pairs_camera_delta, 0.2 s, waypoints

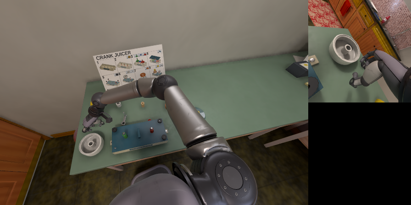R -312 139 594, 1 58 81, -87 41 -28, 22, tips 13 15 91, 14 64 92, 5 37 62, -8 34 55. Base. Head -22 55. Camera 627, 0 -57 -82

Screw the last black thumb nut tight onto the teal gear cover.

position x=-58 y=+4 z=+15 rotation rx=+0.5 ry=+6.1 rz=+8.8 grip=-1 thumb thumb_x=+0 thumb_y=+0 thumb_z=+0 middle middle_x=+0 middle_y=+0 middle_z=+0 ring ring_x=+0 ring_y=+0 ring_z=+0 | base forward=+0 left=+0 turn_left=+0.0 | head pan=+0.1 tilt=-0.1
